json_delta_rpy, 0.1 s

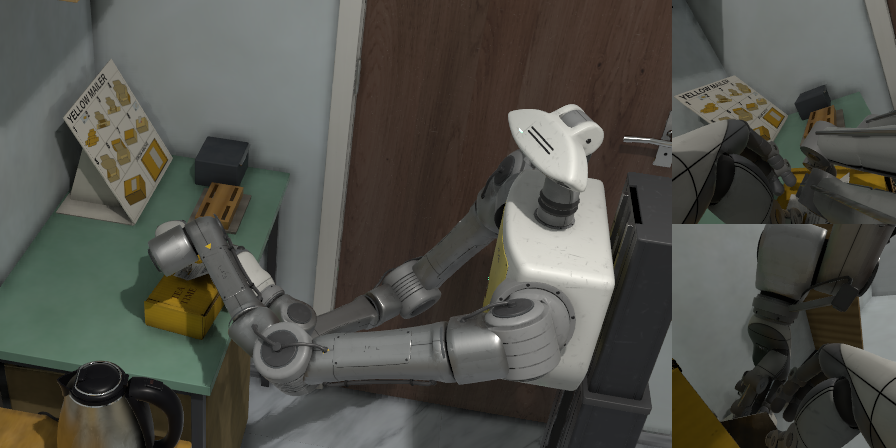R 682 -141 109, 70 -62 -34, 42 -3 91, 17, tips 16 33 134, 26 67 136, 7 67 135, -11 44 71. L 746 -165 86, -4 -37 -93, -45 84 -31, 21, tips 16 -32 134, 25 -70 135, 7 -70 135, -11 -44 71. Base. Camera 273 1370 1347, 9 -81 -58, -98 -16 8

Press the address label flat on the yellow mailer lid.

{"right": {"grip": 0.01}, "left": {"grip": 0.42}}
